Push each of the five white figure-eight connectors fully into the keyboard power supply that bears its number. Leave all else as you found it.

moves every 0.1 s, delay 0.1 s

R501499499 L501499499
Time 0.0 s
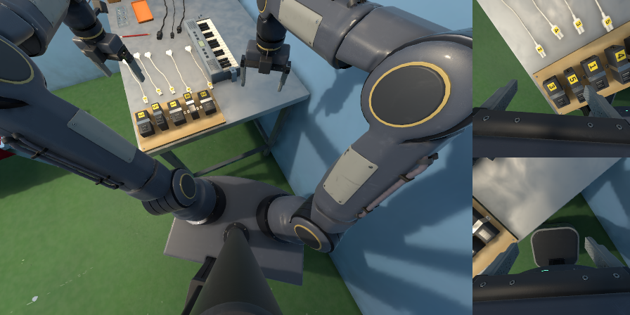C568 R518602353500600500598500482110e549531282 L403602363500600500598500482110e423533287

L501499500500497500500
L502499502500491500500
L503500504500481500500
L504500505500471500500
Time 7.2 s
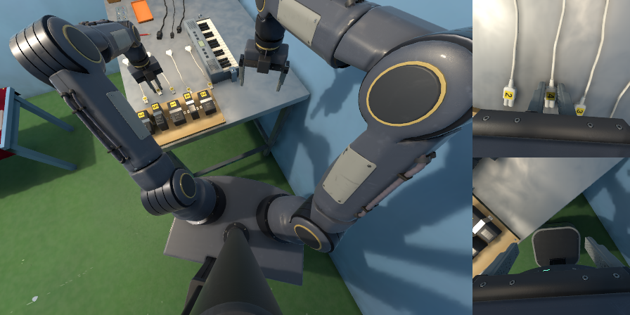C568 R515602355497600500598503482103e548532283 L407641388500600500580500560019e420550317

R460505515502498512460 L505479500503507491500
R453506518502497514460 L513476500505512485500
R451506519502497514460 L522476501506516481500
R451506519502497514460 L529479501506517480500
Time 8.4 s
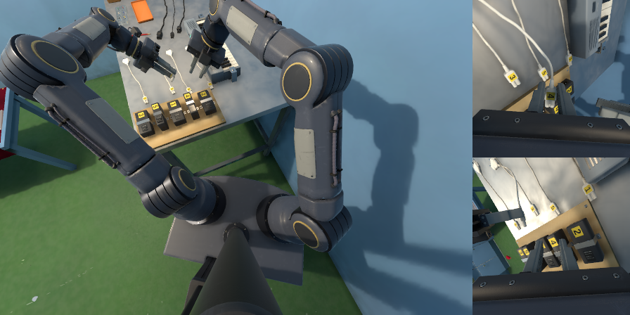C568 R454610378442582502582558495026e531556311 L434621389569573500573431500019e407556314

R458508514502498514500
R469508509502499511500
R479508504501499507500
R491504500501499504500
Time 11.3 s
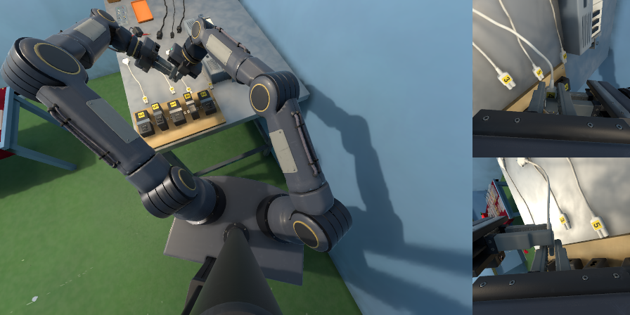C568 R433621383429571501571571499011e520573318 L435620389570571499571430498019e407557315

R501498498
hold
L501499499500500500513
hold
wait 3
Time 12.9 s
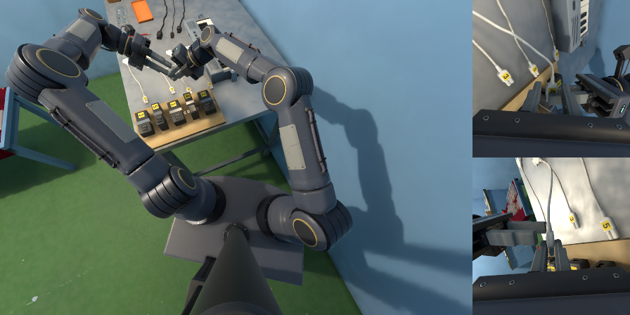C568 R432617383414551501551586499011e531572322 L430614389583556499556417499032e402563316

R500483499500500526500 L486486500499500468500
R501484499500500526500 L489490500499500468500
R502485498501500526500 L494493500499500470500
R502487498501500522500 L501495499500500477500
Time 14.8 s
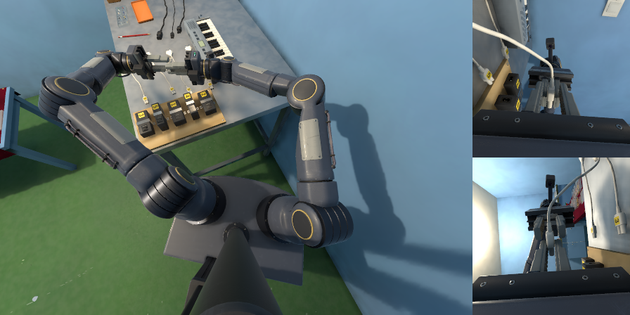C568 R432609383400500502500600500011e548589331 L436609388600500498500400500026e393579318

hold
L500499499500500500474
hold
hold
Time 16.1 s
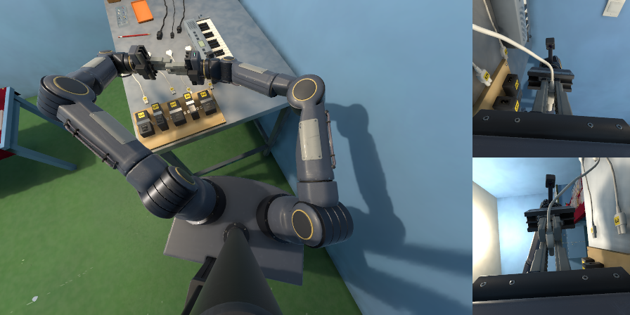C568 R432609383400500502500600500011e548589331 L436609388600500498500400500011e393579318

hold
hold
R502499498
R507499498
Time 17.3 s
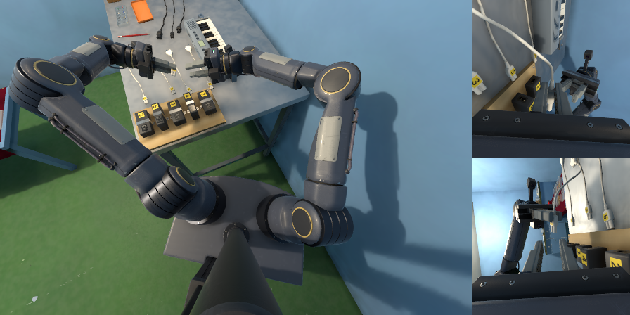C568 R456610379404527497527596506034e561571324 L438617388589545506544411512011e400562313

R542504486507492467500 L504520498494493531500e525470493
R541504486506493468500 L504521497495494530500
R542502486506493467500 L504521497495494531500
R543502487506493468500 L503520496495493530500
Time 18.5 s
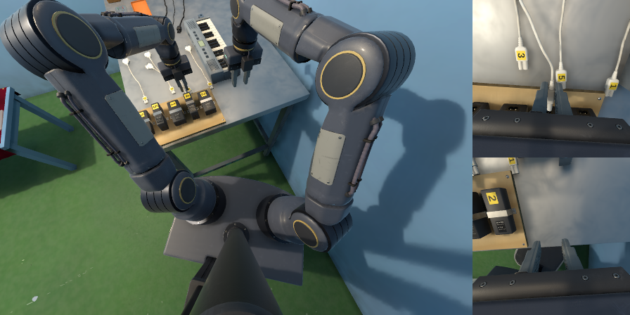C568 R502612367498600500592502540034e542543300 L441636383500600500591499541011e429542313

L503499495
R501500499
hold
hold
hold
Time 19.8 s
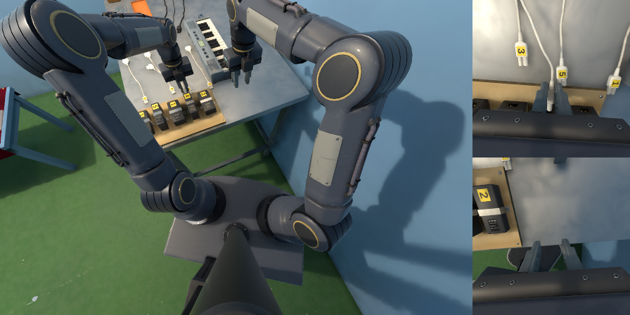C568 R502612367500600500591500541034e542542300 L441636381500600500591500541011e429542312

L504499492
L504499491
L503499494
hold
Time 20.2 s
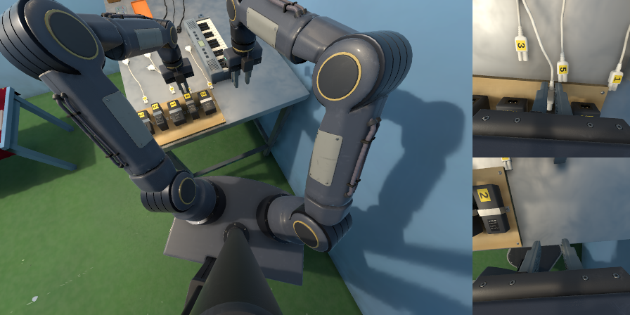C568 R502612367500600500591500541034e542542300 L442636379500600500591500541011e429540310

hold
L502499495
L504499492
L504499490
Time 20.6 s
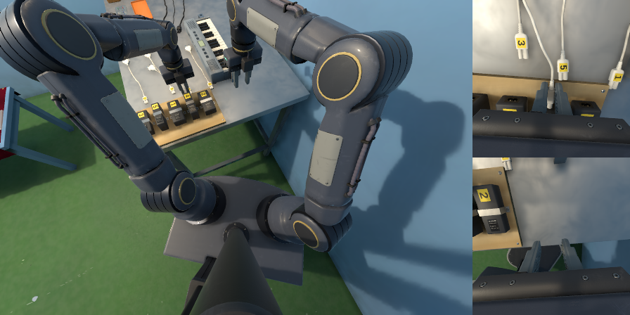C568 R502612367500600500591500541034e542542300 L443636378500600501591500541011e429540309

L504499490
L505500489
L506500488
L505500490
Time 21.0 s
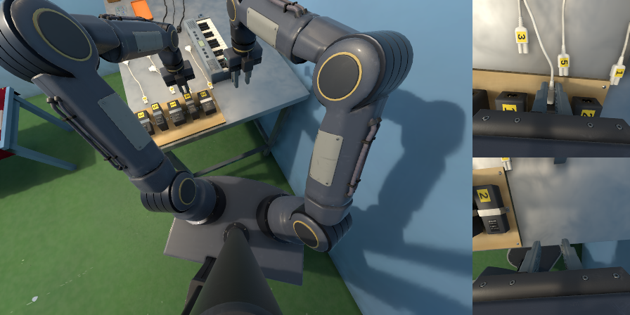C568 R503612367500600500591500541034e542542299 L443636376500600502591499541011e430539307

hold
hold
L502500496
L500500500
hold
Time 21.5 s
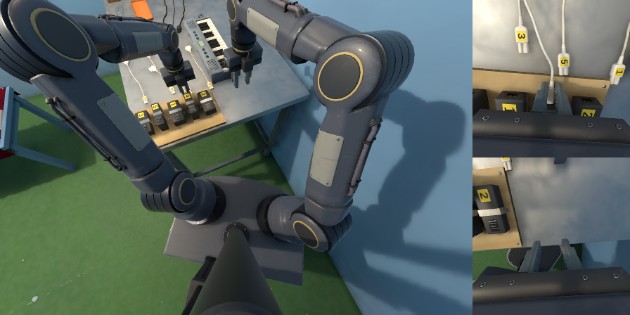C568 R503612367500600500591500541034e542542299 L443636376500600501591499541011e430539308

L500499501
hold
R500500499 L500499500
L500499500500500501513
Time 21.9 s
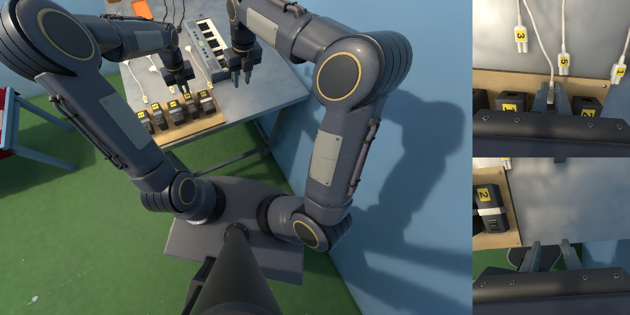C568 R502612367500600500591500541034e542542300 L443636377500600500591500541011e429540309

hold
R501499499 L500499500501500500500
hold
hold
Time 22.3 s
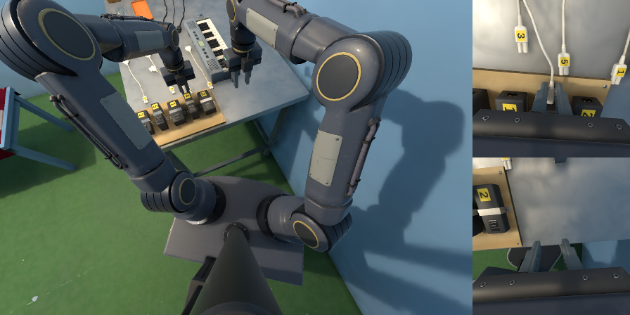C568 R502613367500600500591500541034e542542300 L443636377500600500591500541023e429539309

hold
L500497500
L498490501
L492483501500500500510
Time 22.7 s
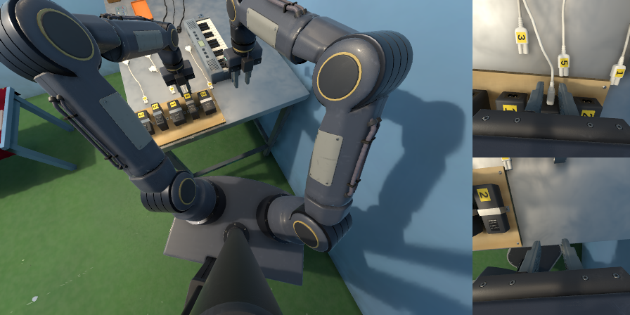C568 R502613367500600500591500541034e542542300 L443634377500600500591500541024e429539308

L477483500
L461487499500499500500
L450494497
L446497497500498500500
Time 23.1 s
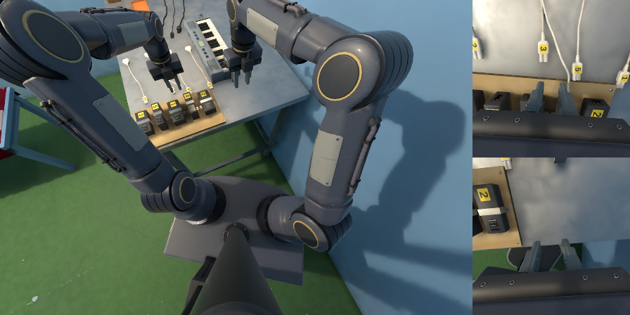C568 R502612367500600500591500541034e542542300 L428629377500600500591500541034e426539305

L447499496
L447500496500498501500
L450503496
L454507497500498500500
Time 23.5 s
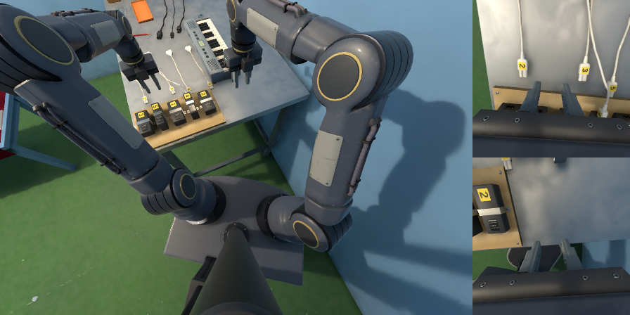C568 R503612367500600500591500541034e542542300 L404630376500600500590500544034e421541305

L466510497
L479511498
R501499499 L492507499500500501500
hold
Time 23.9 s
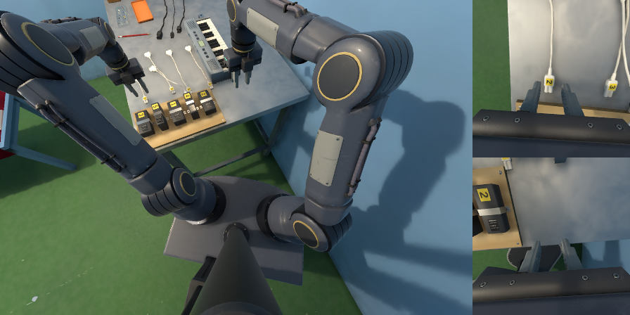C568 R503612367500600500591500541034e542542300 L396634375500600500589500545034e418543307

L500499499
hold
L501500499
L501507499
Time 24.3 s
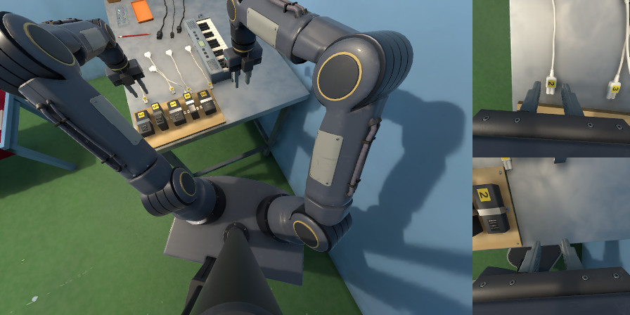C568 R503612367500600500591500541034e542542300 L396634375500600500589500545034e418543307

L501515499
L500518499
L501517499
L501509499
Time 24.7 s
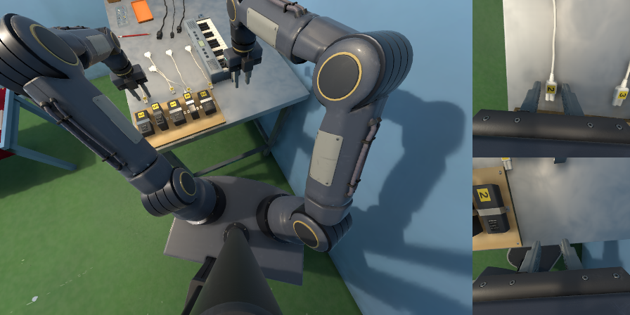C568 R503612367500600500591500541034e542542300 L396641375500600500589500545034e417545309

hold
L500499499
L500499499500500500466
hold
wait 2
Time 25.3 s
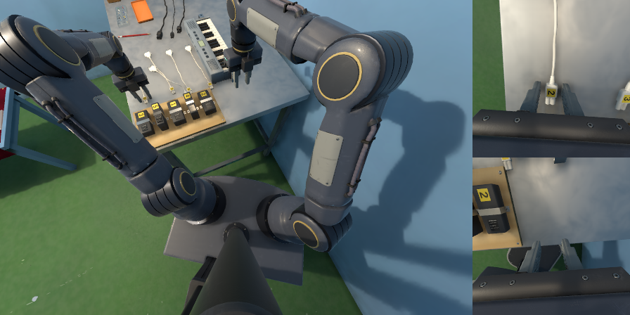C568 R503612367500600500591500541034e542542300 L396642375500600500589500545034e417546310

hold
hold
hold
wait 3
L501490499
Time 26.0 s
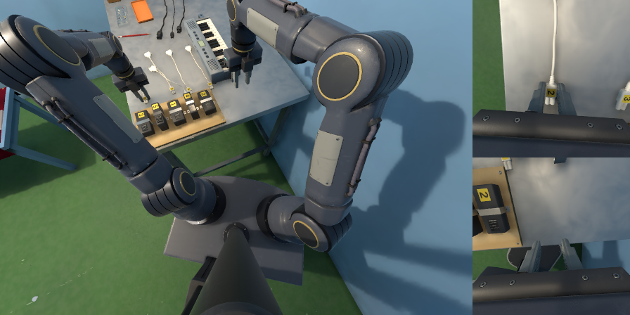C568 R503612367500600500591500541034e542542300 L396642375500600500589500545019e417546310

L502480499
L508470501
L516467503
L530476508500501500500
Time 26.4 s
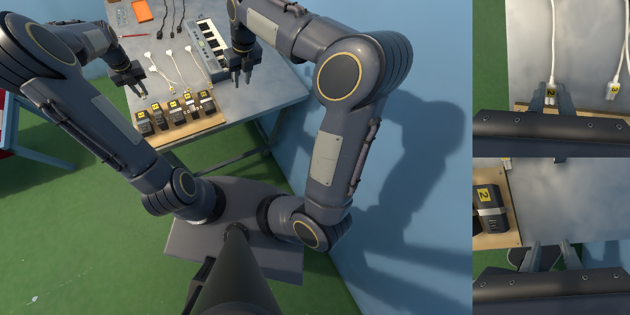C568 R503612367500600500591500541034e542542300 L399632376500600500589500545019e419543306

L542487511
L549497512500501500500
L549499513500501500500
L549499513500502500500e510502512
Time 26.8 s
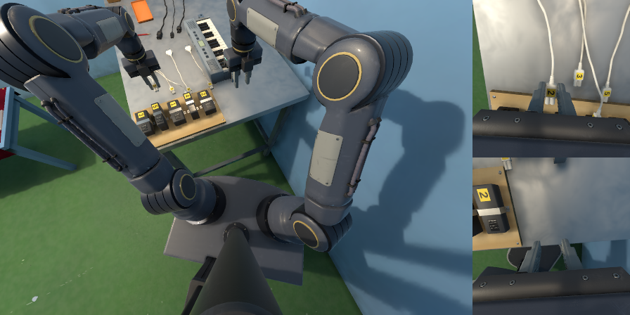C568 R503612367500600500591500541034e542542300 L417629381500600500590500543019e424542309

L550498513
L550499513
L550499513501501499500
L548502512
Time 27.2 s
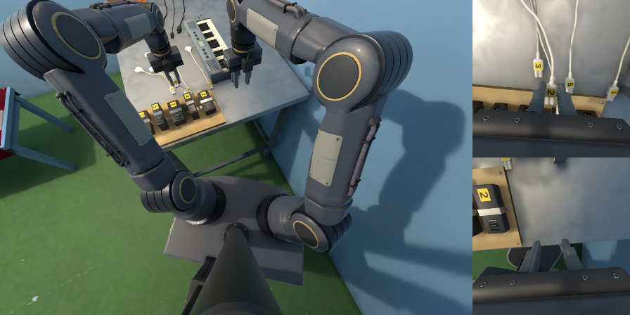C568 R502613367500600500591500541034e542542300 L437629387500600500591500542019e430543314

L547507511500501500500
L540516505500501500500
L531521496
L519516489
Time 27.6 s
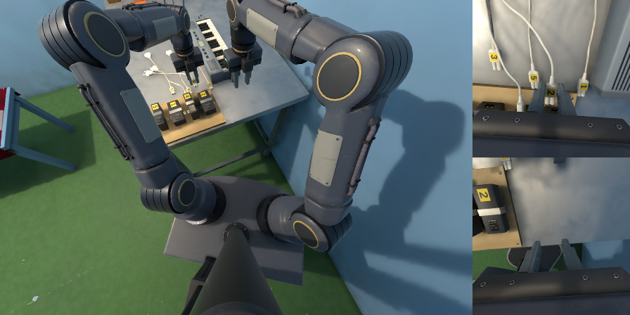C568 R502613367500600500591500541034e542542300 L454636390500600500591500541019e436545320

L511506487
L505500491
hold
L501499498
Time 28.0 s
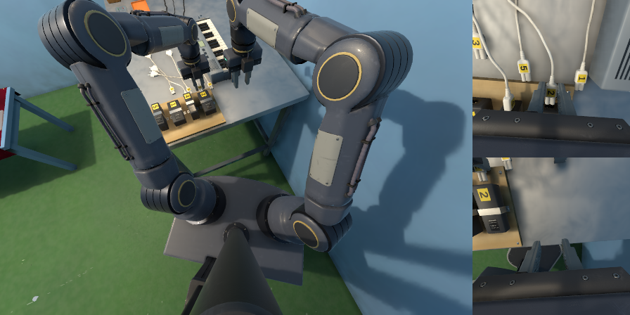C568 R502613367500600500591500541034e542542300 L457637387500600500591500541019e436544319

hold
hold
L501499498
L502499496500501500500
L503499493
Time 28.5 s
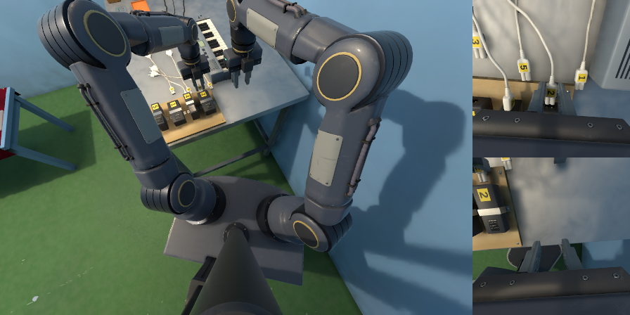C568 R502613367500600500591500541034e542542300 L457638386500600500591500541019e436544318

L504499491
L503499493
hold
hold
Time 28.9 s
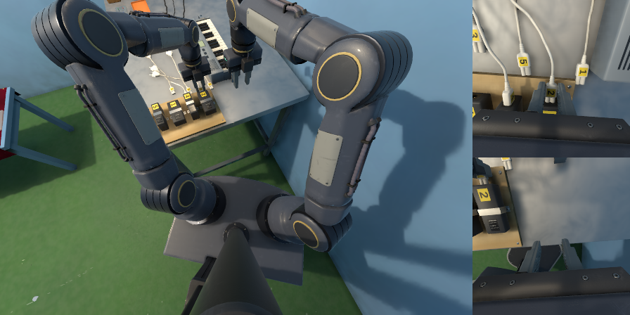C568 R502613367500600500591500541034e542542300 L458637384500600500592500540019e436543317

L503499495
L504499492
L505499490
L504499490
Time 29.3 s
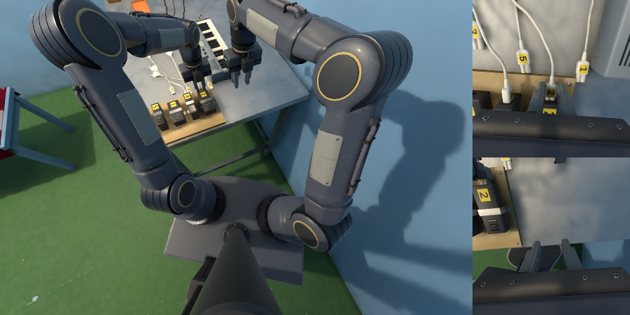C568 R502613367500600500591500541034e542542300 L459637383500600501592499540019e436542316

L505500489499500500500
L506500487
hold
hold
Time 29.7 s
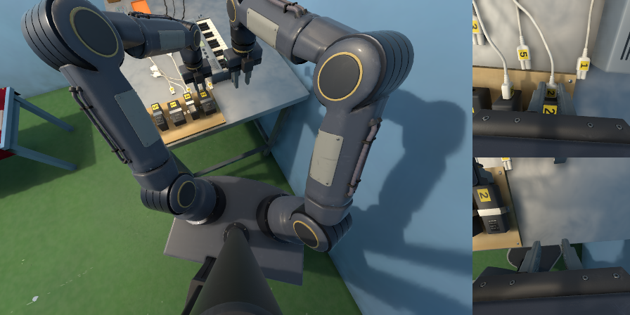C568 R503613367500600500591500541034e542542299 L459637381500600502591499540019e437541314

hold
L502500496
L500500500
hold
hold
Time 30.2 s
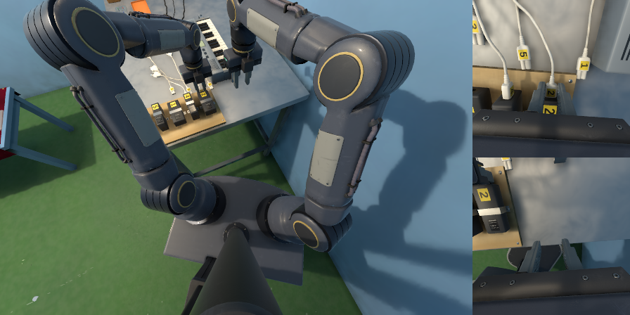C568 R502613367499600500591500541034e542542300 L459637382500600500592500540019e436542316

hold
hold
hold
L499500502
hold
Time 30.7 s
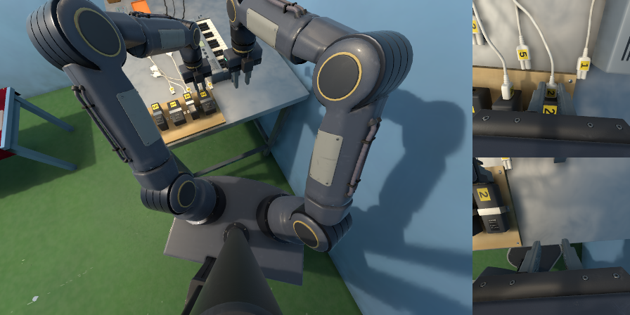C568 R502613367500600500591500541034e542542300 L459637382500600499592500540019e436542316

hold
L500499499500500500500
hold
hold
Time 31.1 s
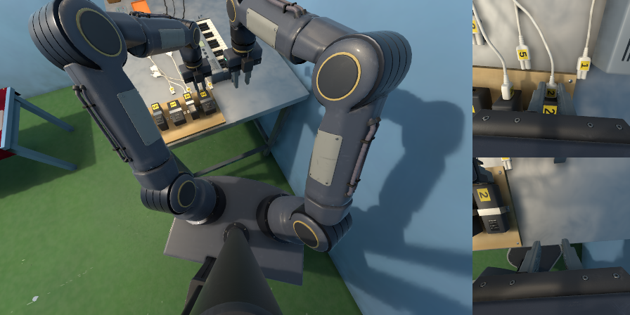C568 R502613367500600500591500541034e542543300 L459637382501600499592500540019e436542316

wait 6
L500499499500500500513
hold
hold
hold
hold
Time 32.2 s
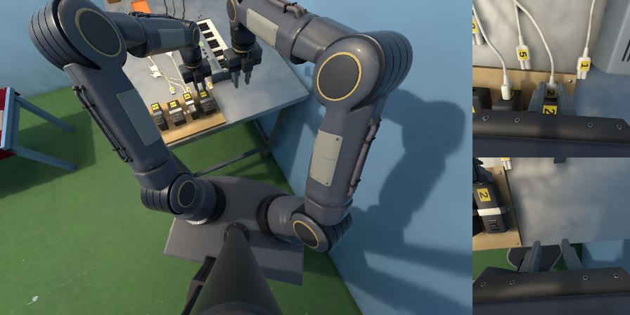C568 R502613367500600500591500541034e542542300 L459637382501600499592500540029e436542316

hold
L500494501501500501500
L497486504
L486480507
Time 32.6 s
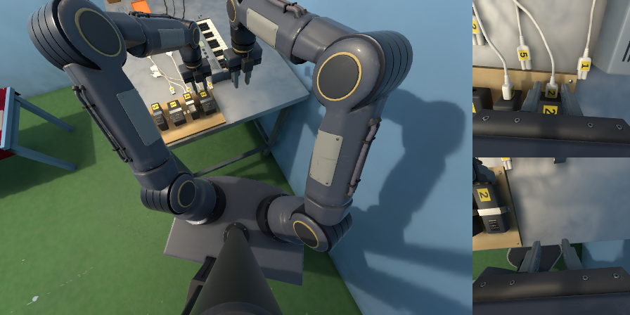C568 R502613367500600500591500541034e542542300 L459636382500600499592500540032e436542315

L470482508501498500503
L456487509501497500500
L449494508500496500500
L447500508500496500500
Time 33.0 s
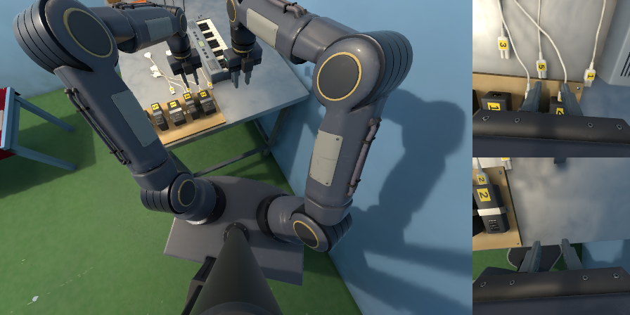C568 R502613367500600500591500541034e542542300 L445630386500600500590500543032e431542314

L451505508500496500500
L460508506500497501500
L472511504500497501500
L486510502
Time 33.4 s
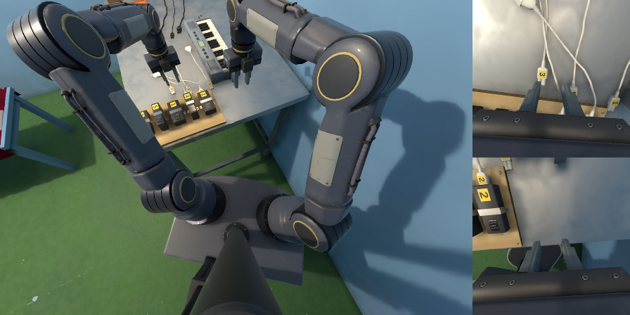C568 R502613367500600500591500541034e542542300 L426632389500600500588500547035e427545316

hold
hold
L501498499
hold
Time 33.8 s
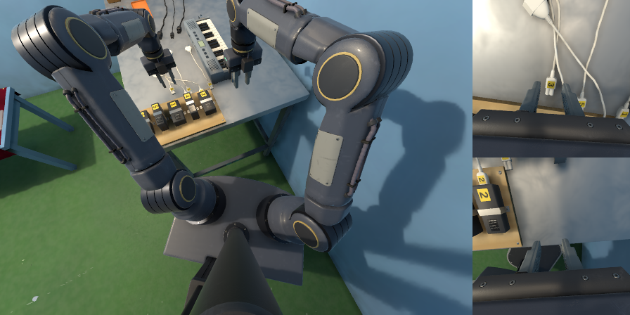C568 R502613367500600500591500541034e542542300 L423635389500600500588500548035e426546317

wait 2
L502499498
hold
L501498498
hold
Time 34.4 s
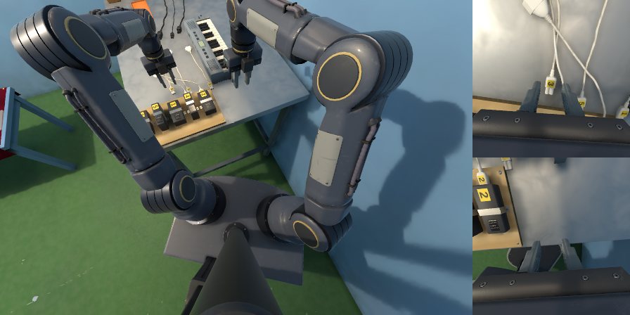C568 R502613367500600500591500541034e542542300 L423634389500600500588500548035e426546316

hold
L503503495500501500491
L505507491500503500500
L505510490501504500500
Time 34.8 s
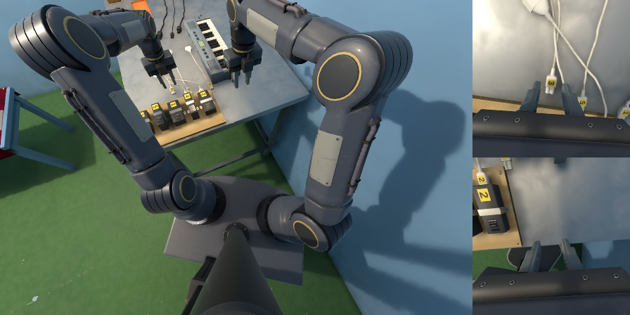C568 R502613367500600500591500541034e542542300 L424636387500600500588500547035e426545316

L504512492500504500500
L501512497500503500500
L499512501500502500500
L497508506
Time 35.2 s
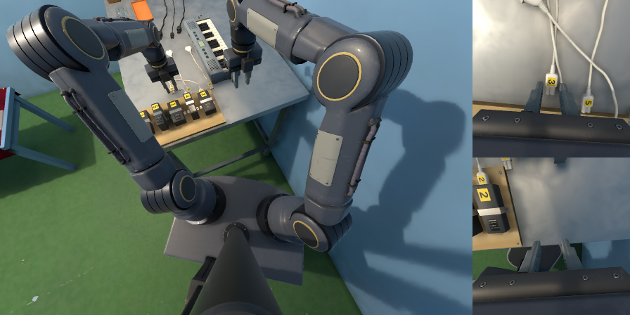C568 R502613367500600500591500541034e542542300 L425641386500600500590500543026e426546316

L496504509
L496501507
hold
L497501501501499501474
